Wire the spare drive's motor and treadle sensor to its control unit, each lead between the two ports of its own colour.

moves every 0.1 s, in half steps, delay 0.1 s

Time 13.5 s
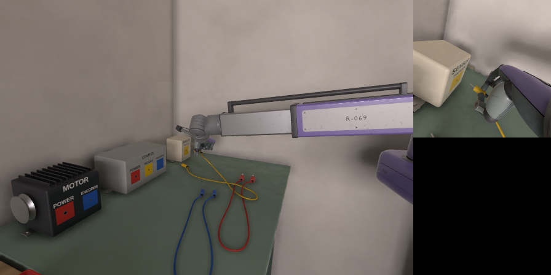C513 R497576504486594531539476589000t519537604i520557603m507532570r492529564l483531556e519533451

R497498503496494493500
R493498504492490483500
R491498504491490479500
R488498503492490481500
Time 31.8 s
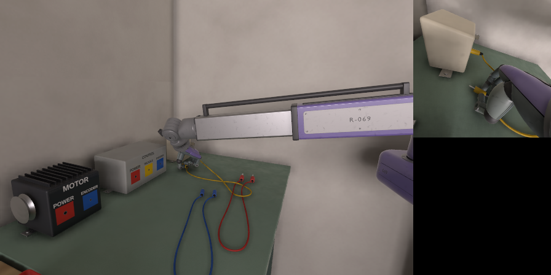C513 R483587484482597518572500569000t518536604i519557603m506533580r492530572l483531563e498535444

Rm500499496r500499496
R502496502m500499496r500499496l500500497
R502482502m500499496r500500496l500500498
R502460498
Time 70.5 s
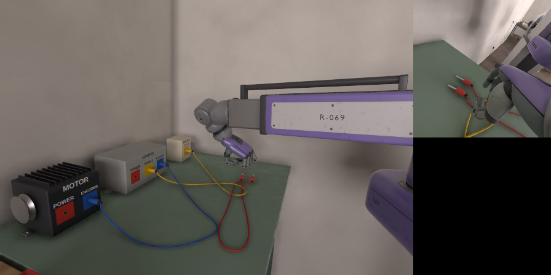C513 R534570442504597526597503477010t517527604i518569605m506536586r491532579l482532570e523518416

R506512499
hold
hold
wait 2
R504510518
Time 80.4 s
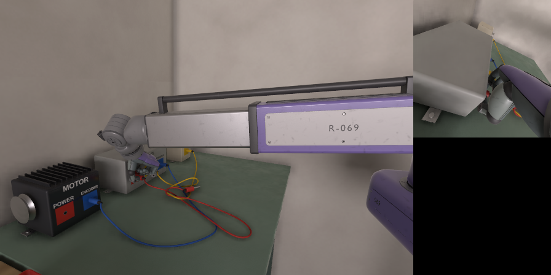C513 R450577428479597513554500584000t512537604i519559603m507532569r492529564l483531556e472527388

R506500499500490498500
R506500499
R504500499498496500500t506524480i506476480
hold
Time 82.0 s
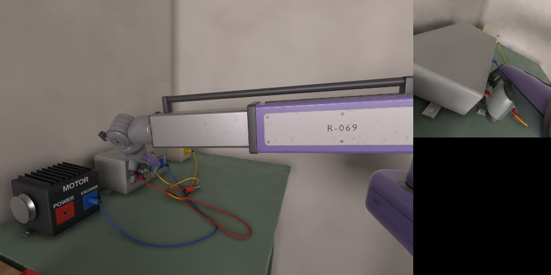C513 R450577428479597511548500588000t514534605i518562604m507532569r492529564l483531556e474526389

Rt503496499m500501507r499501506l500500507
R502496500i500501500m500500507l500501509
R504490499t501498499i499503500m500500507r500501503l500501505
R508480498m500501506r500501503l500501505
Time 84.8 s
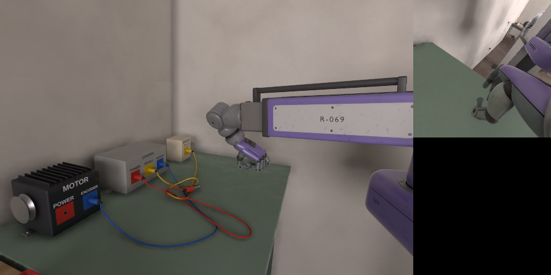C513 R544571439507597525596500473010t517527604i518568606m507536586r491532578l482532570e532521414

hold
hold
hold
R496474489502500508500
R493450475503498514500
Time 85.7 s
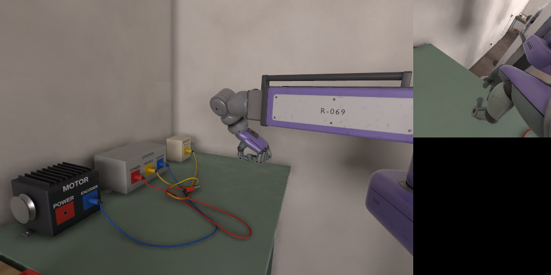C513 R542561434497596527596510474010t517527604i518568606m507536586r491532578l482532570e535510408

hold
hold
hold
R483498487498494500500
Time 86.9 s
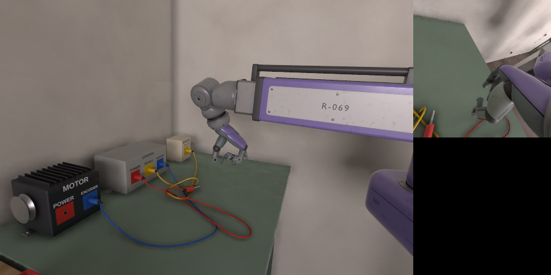C513 R518559418481598502596519520010t517527604i518568606m507536586r491532578l482532570e523506394

R460498476493482504500
R481498488
hold
R500500500
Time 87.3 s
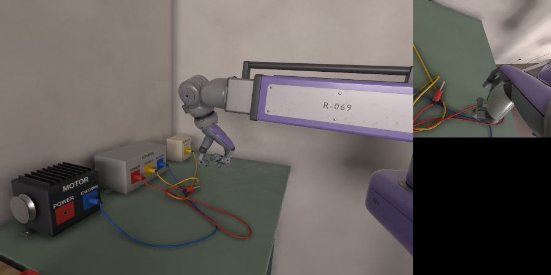C513 R508559412478597492591523534010t517527604i518568606m507536586r491532578l482532570e517505391

hold
hold
R502498500
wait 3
R500490500e500490500
R500474500e500476500
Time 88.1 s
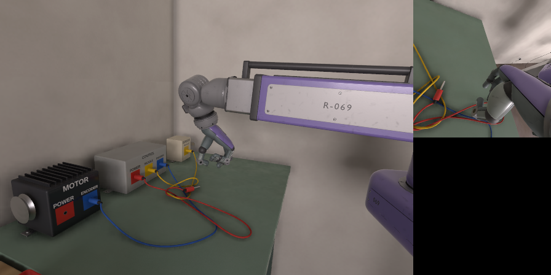C513 R508559411478597492591523534010t517527604i518568606m507536586r491532578l482532570e517505391

R502458500e500460500
R502448502e502450502
R502448502e500450502
R500454500e500454500
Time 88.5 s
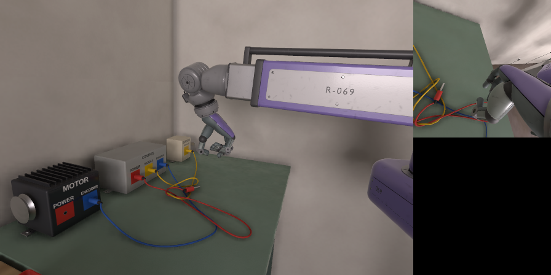C513 R508549411478597492591523534010t517527604i518568606m507536586r491532578l482532570e517497391

R500456500e500456500
R500452500e500454500
R502460500e502460500
R502468500e500466500
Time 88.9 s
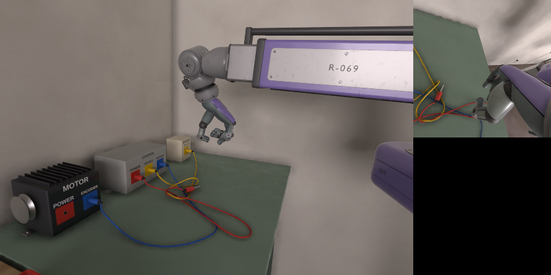C513 R508540411478597492591523534010t517527604i518568606m507536586r491532578l482532570e517487391

R502480502
R500492502
hold
hold
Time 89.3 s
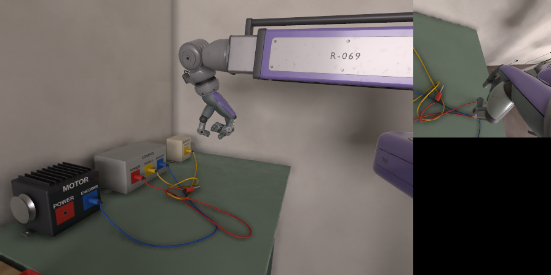C513 R508537411478597492591523534010t517527604i518568606m507536586r491532578l482532570e517483391

R502498500
hold
R498500500498498500500
R494502501498496500500
R491506504498490500500
R489508504497484503500
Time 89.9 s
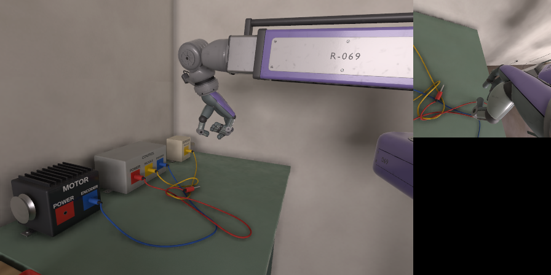C513 R507537411478597491591524535010t517527604i518568606m507536586r491532578l482532570e517483391

R487508507493474506500
R487508507491466508500
R489508506491458508500
R489508506492450510500
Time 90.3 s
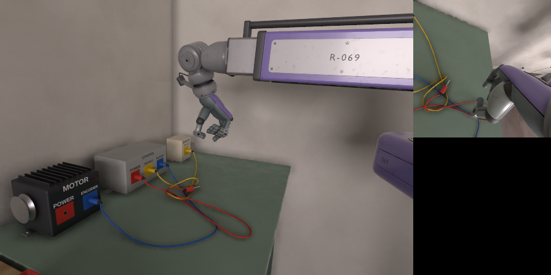C513 R505539412477596483582528549010t517527604i518568606m507536586r491532578l482532570e517484392

R487510507494440509500
R485510507494432509500
R485512505496426509500
R485512505498422509500
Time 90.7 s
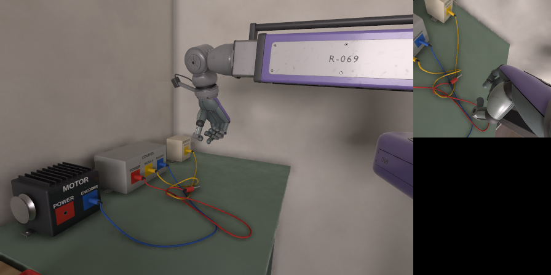C513 R502541413482593469554536576010t517527604i518568606m507536586r491532578l482532570e521485393

R483512506501420506500
R480510504504420501500
R482512502506420499500
R482512502506420499500
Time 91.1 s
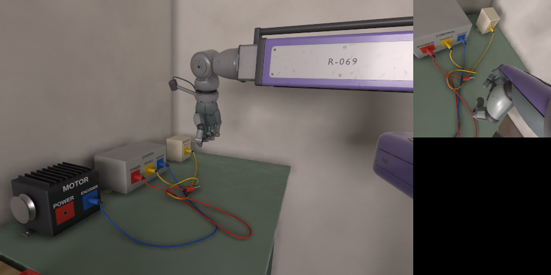C513 R499544414499593463503537593010t517527604i518568606m507536586r491532578l482532570e524487394

R482512502507420496500
R482512500509422492500
R484514499510422490500
R484514499510422490500
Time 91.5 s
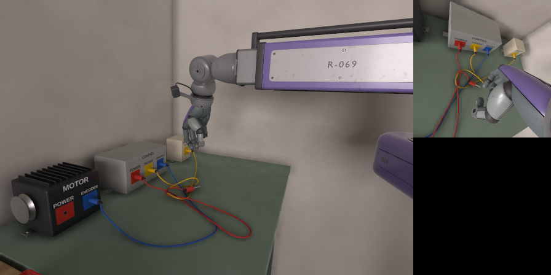C513 R495547415521594473453534582010t517527604i518568606m507536586r491532578l482532570e522490394

R484514499510422488500
R485514497509420484500
R487514497508422482500
R487516497506424480500
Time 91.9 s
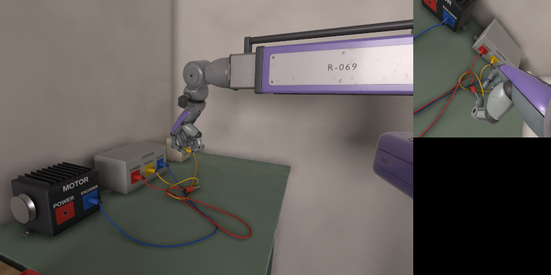C513 R492550415539592497419536547010t517527604i518568606m507536586r491532578l482532570e519492395

R487516499504424479500
R487516499503422477500
R489514498501422477500
R489516498497424476500
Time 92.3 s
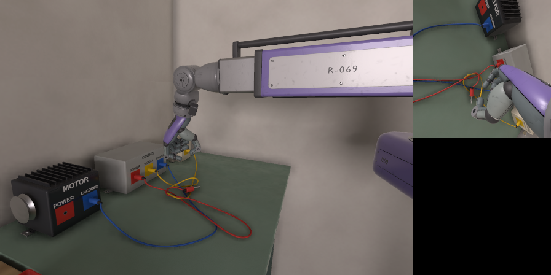C513 R490553416547585525412548500010t517527604i518568606m507536586r491532578l482532570e512495395

R492516500495424477500
R492516500493424475500
R494514499489424476500
R492514500486424474500
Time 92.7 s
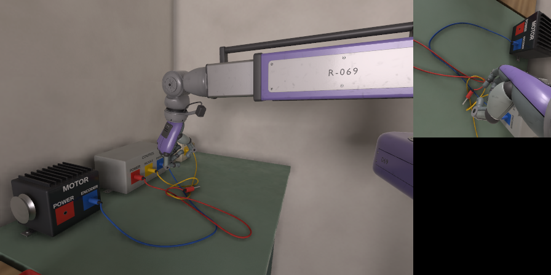C513 R487557416541578547434561456010t517527604i518568606m507536586r491532578l482532570e505498396

R494514501482426475500
R495514503478426476500
R495514505475430479500
R495514505473434479500
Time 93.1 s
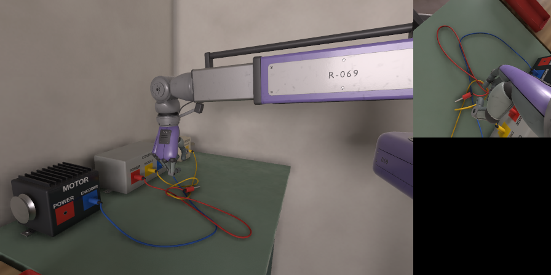C513 R485560417526579556479561424010t517527604i518568606m507536586r491532578l482532570e497501400

R495512505472438482500
R495510505470444484500
R497510505471450488500
R497510505471456490500
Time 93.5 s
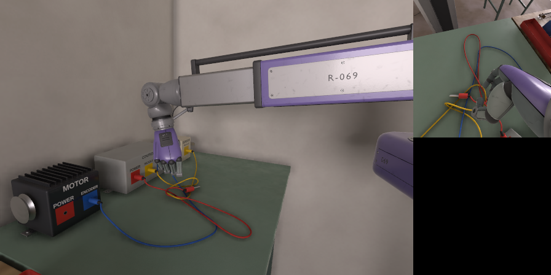C513 R484563417513587548523544413010t517527604i518568606m507536586r491532578l482532570e489505405

R497510505474462491500
R497510505476466491500
R497512505478472492500
R497514505480476494500
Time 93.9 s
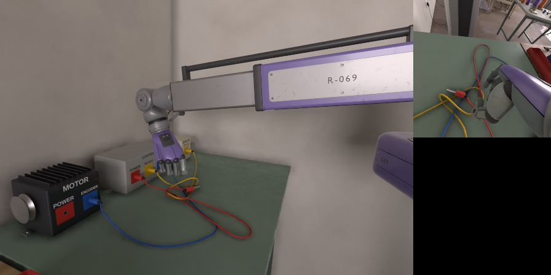C513 R482566418507594533551525418010t517527604i518568606m507536586r491532578l482532570e484509411

R497516503485484495500
R497520503489490496500
R498518502495496497500
R500512502497498497500
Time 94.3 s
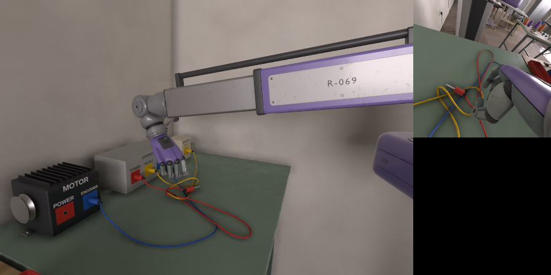C513 R481570418507597523562514422010t517527604i518568606m507536586r491532578l482532570e480513414

R500504500500500498500
hold
hold
hold
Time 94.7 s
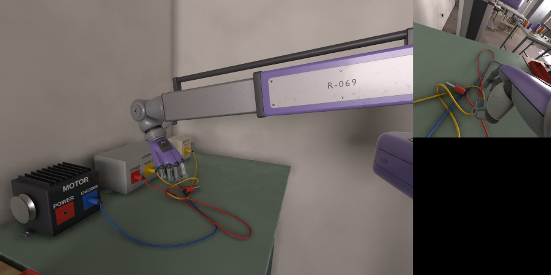C513 R481571418508597522562512423010t517527604i518568606m507536586r491532578l482532570e479515415

hold
R515510511498500498500
R529524522495500495500
R539536530491500494500
R540542532488500492500
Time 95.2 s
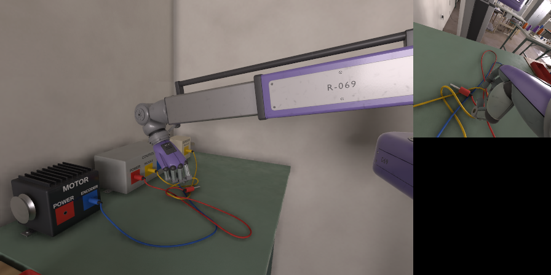C513 R485575421510598519563509423010t517527604i518568606m507536586r491532578l482532570e480518417

R532544526490500492500
R520540516492500493500
R509528506
R504518501
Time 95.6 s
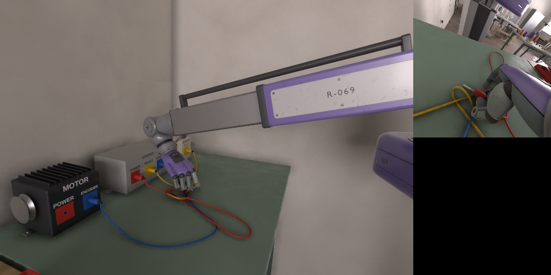C513 R491584425515598512563500422010t517527604i518568606m507536586r491532578l482532570e483528425

R502510500
R500506500
hold
hold
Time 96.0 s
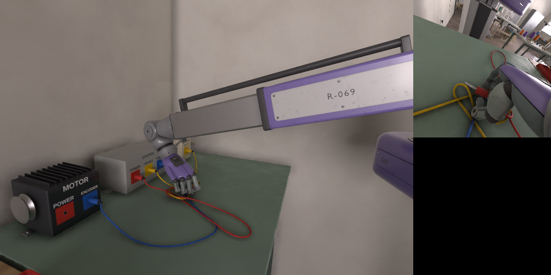C513 R491586425515598513563500422010t517527604i518568606m507536586r491532578l482532570e483530425

Rt500502500i500498499
Rt500505500i500495499
Ri501495499
Ri501495500
Rt500503500i501495500
Ri501495499
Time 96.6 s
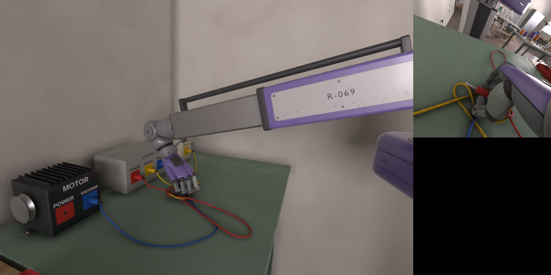C513 R491586426515598513563501422004t518530604i518563605m507536586r491532578l482532570e483530425

Rt500502500i501495499
Rt500499499i500499499
Rt500506497i501493496m500499498r500499498l501500499
Rt501513494i502487492m500498496r500499496l502499497
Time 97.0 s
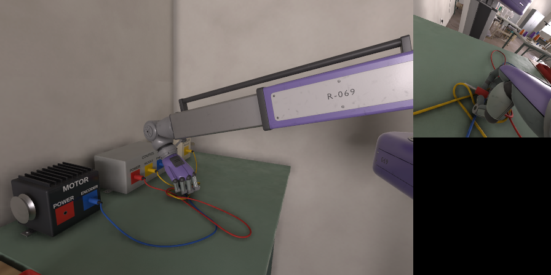C513 R491586425515598513563501422001t518531604i519559605m507536586r491532578l482532570e483530425

Rt501517492i503484490m500498496l502499496
Rt502516492i503485490m500498496r500499496l502500496
Rt502516491i502485489m500498496r500499496l502500496
Rm500499496r500499496l501500496
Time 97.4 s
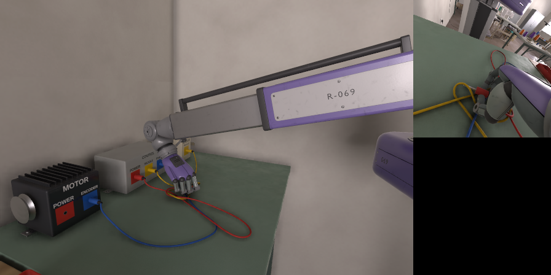C513 R491586426515598513563501422000t517534604i520558604m507534582r491531575l483531566e483531425

Rt502516491i504484489m500499496r500499496l501499496
Rm500499496r500499496l501499496
R502494500m500499496r500499496l501500496
R502486500m500499496r500499496
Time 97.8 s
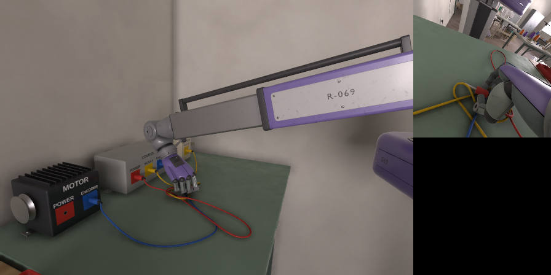C513 R491586425515598513563501422000t518534604i519558604m507533578r492529571l484530561e483531425

R502472498503500503500t501516490m500499496r500499496
R501460494508502507500m500500496r500500496l500501499
R497454486518510506500
R494452481530518506500
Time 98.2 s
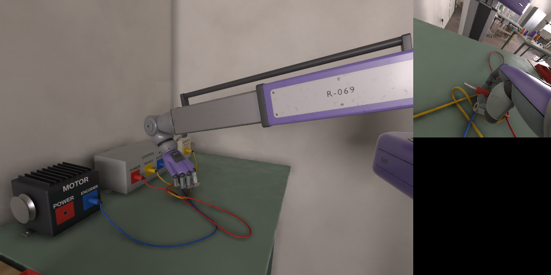C513 R490581425513598515562504422000t518534604i519559604m507532573r492528567l484531558e484525424

R488458474539528508500m500501498r500500497
R487466470545538509500
R484474465550548512500
R482480465550554514500
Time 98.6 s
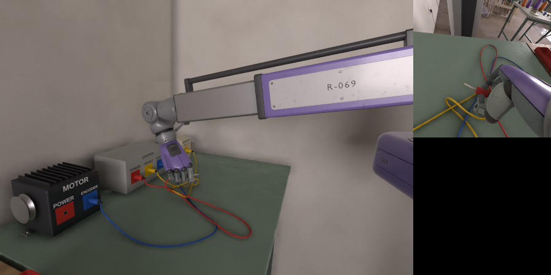C513 R488572421513592537546528416000t518535604i519559604m507533570r492529565l483531557e487515412

R480482463547560521500
R478484462544562523500
R477486460540566526500
R478490462537566529500
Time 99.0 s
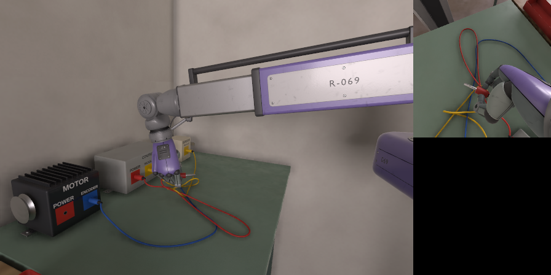C513 R484568414523577559505560420000t518535604i519559604m507533570r492528565l483531557e490510397

R478490462531568532500
R476492464526568535500
R476492464522568536500
R476492464518570537500
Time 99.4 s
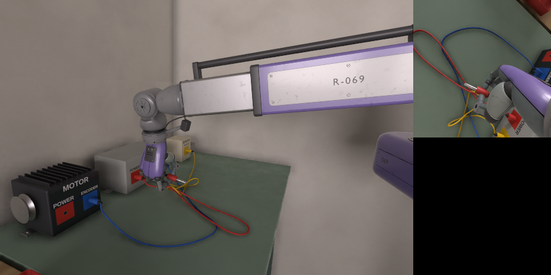C513 R479566407538569562457572446000t518535604i519559604m507533570r492528565l483531557e493507385

R476494464512570538500
R474494465508572539500
R474494465506572538500
R474496465504572536500
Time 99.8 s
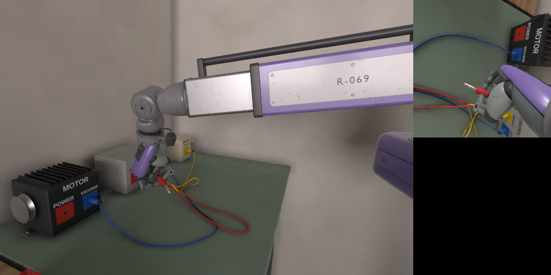C513 R474565399547575547421560484000t518535604i519559604m507533570r492528565l483531557e495506376

R474498467502572536500
R476498466500572537500
R476498466497572535500
R476500466497572533500
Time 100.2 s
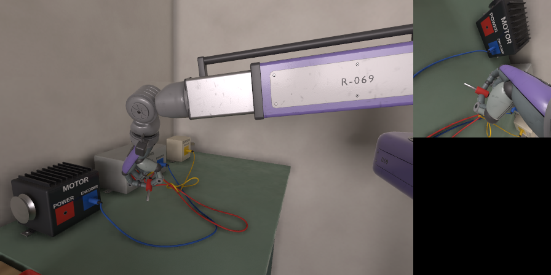C513 R468565391545586524412537530000t518535604i519559604m507533570r492528565l483531557e495506368

R474502467497574533500
R474504467497574533500
R474506467497574531500
R476506464498576531500
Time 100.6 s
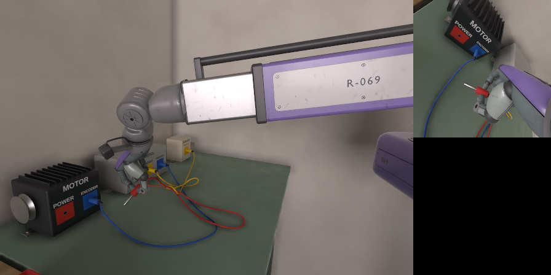C513 R462566383530595502432520571000t518535604i519559604m507533570r492528565l483531557e493508361

R474508465500576531500
R474508467502572530500
R475510469504568528500
R478510472506564527500
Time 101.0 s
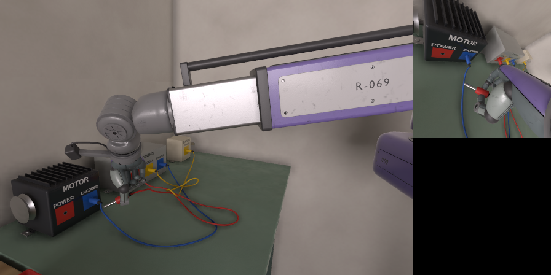C513 R456568375507600493475509596000t517535604i519559604m507533570r492528565l483531557e488511351

R478512474507558525500
R478512476509552525500
R475514477509544521500
R473516479508538519500
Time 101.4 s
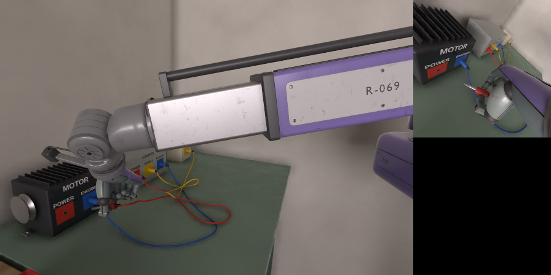C513 R450571370486599500516503599000t517535604i519559604m507533570r492528565l483531557e481516342

R470518484507530513500
R468520486506522509500
R470516494503512505500
R474512502500506502500
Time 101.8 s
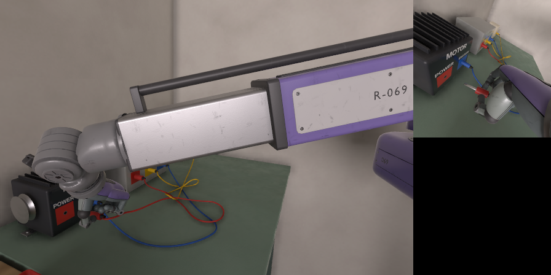C513 R443575366477597509537500593000t517535604i519559604m507533570r492528565l483531557e473521335

R483506506
R489502506
hold
R500498502500500502500
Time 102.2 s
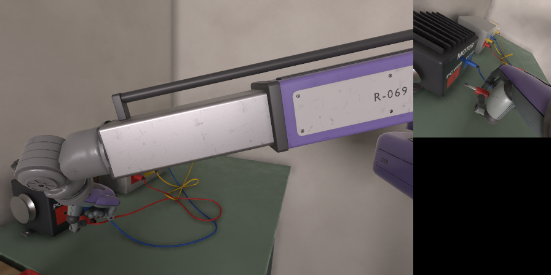C513 R439577366477597510540500592000t517535604i519559604m507533570r492528565l483531557e468523336

hold
hold
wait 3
R502496502
hold
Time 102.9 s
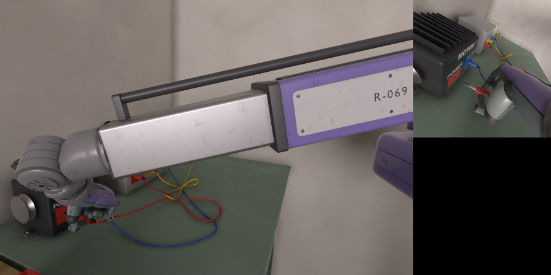C513 R439577367476597510540500592000t517535604i519559604m507533570r492528565l483531557e468524336

hold
hold
R493502506501502504500
R484504512504504507500
R480504512504504507500
